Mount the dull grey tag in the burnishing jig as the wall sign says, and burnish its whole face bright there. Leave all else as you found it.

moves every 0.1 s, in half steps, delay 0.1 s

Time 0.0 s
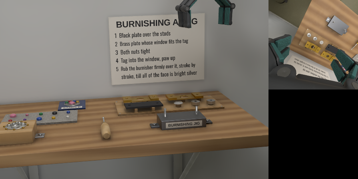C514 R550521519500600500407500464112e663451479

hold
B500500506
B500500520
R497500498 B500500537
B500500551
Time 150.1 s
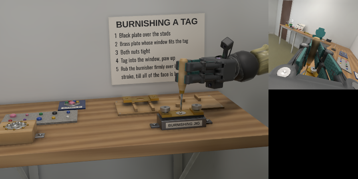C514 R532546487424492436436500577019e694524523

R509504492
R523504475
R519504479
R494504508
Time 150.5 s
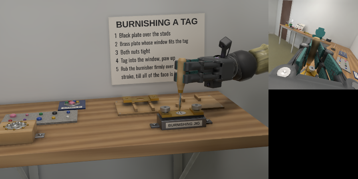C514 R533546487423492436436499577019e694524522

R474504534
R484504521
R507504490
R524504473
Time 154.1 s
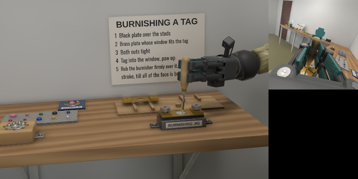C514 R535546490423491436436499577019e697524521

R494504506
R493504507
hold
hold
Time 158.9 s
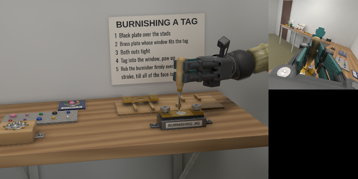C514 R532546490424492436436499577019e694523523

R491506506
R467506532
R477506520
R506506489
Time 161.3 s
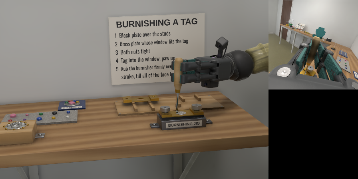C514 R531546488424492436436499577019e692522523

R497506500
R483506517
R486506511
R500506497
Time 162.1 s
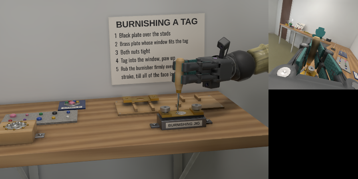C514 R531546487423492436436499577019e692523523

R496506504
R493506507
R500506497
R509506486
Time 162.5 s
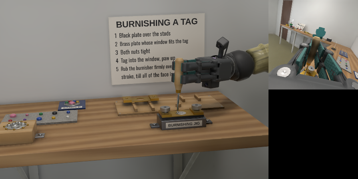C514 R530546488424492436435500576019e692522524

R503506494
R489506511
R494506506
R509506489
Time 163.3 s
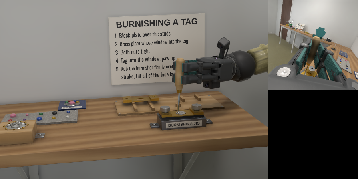C514 R530546488424492436435500576019e692522524

R504506496
R489506514499500499500
R494506506
R511506486
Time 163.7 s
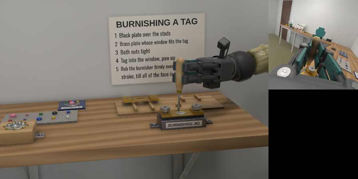C514 R530546488424492436436500576019e692523524

R504506496
R486504517
R494504506
R514506483
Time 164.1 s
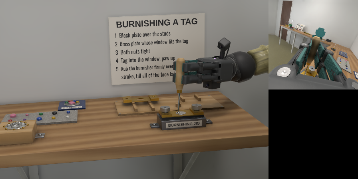C514 R530546488424491436436500577019e692523524

R506506494
R484504518
R487504515
R507506493
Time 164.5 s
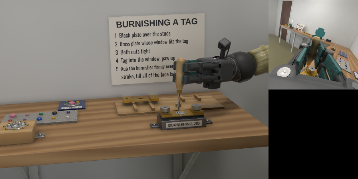C514 R530546488424491436436500577019e692523524

R519506482
R514506483
R494504506
R477504528
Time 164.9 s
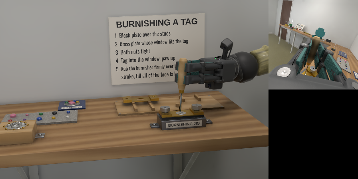C514 R533546486423491436436499577019e694524522

R486506517
R509506492
R521506476
R519506479
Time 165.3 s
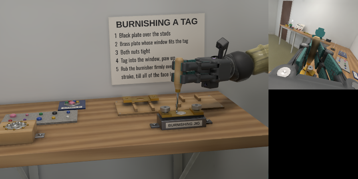C514 R531546488424491436436499577019e693523523

R496504507
R474504534e472490514
R483504520
R509506489
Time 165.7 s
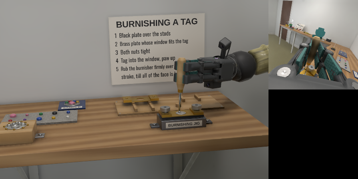C514 R531546489424491436436500576019e692523523

R526506472
R521506479
R494506508
R473504535
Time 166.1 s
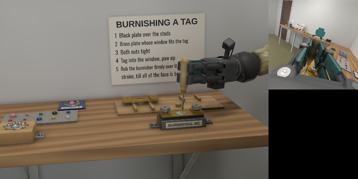C514 R534546486423491436436499577019e696525522

R483504522
R509506492
R526506472
R521506476
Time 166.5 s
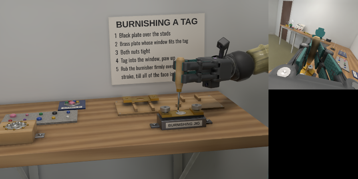C514 R532546489424491436436499577019e694523523

R494506508
R471504537
R483506522
R509506492
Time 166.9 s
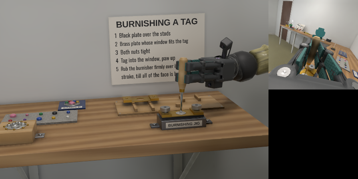C514 R532546490424491436435500576019e693523523

R526506472
R521506476
R494506506
R473506535
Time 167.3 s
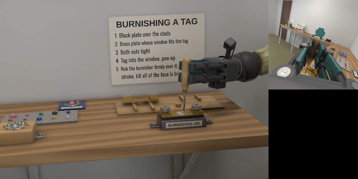C514 R535546487423491436436499577019e697525521

R483506522
R507506493
R523506475
R520506478
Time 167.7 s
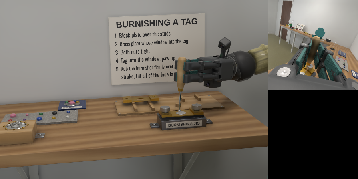C514 R533546490424491436436499577019e695523522

R497506506e499502501
R476506529e472490514
R483506520e483490508
R506506494e511500494
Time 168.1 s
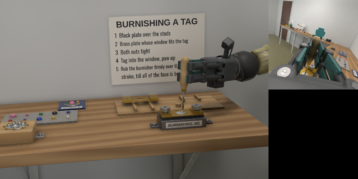C514 R533546491424491436435500576019e694524522

R520506478e523510489
R517506480
R496506504
R481504524
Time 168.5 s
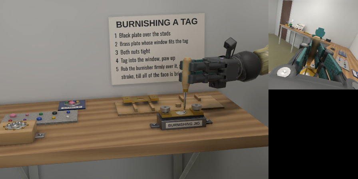C514 R536546489423491436436499577019e698525521

R486506517
R503506497
R514506483
R513506485
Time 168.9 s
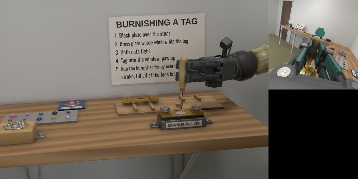C514 R534546491424491436436499577019e695524522

R503506497
R496506507
R494506508
hold
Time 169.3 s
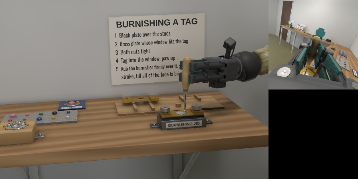C514 R535546490424491436436500576019e697525521

R497506503
hold
R497504503
R494504508
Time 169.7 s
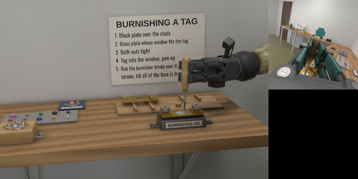C514 R535546490424491436436501576019e696524521

R491504511
R501504499
R511504486
R504504496
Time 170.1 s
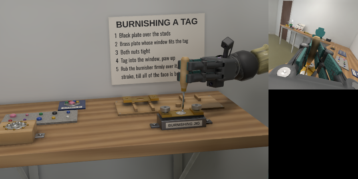C514 R535546490424492436436499577019e696524522

R490504513
R494504503
R509504489
R503504497
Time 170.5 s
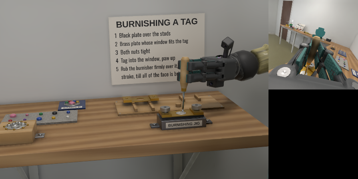C514 R535546490424492436436500577019e696524521

R487504513
R493504501
R510504485
R504504496
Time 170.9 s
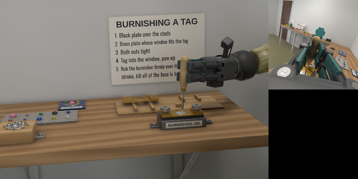C514 R535546490424492436436499577019e696524522

R487504515
R493504501
R510504482
R504504496
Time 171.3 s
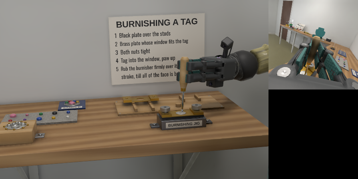C514 R535546490424492436436499577019e696523522

R486504517
R493504501
R513504479
R504504493
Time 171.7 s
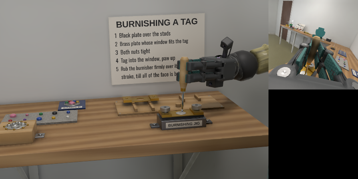C514 R534546490424492436436499577019e696523522

R480504520
R483504514
R504504490
R519504476e521514490
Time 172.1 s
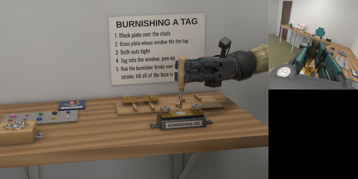C514 R533546491424492436436500577019e694523522

R514504480e520512492
R491504506e493496504
R473504527e467486515
R481504513
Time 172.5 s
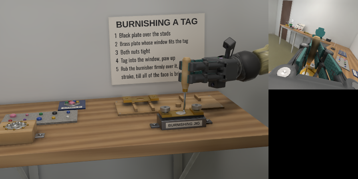C514 R534546490424492436436500577019e697524521

R506504489
R520504472
R516504476
R491504506
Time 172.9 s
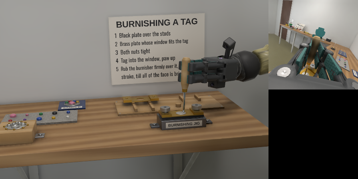C514 R535546488423492436436499577019e696524521

R471504531
R480504517
R506504486
R523504469
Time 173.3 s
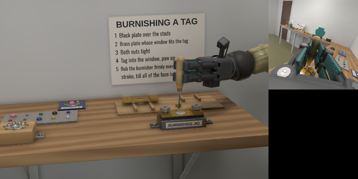C514 R532546491424492436436499577019e693523523

R517504475
R491504506
R467504532
R479504518
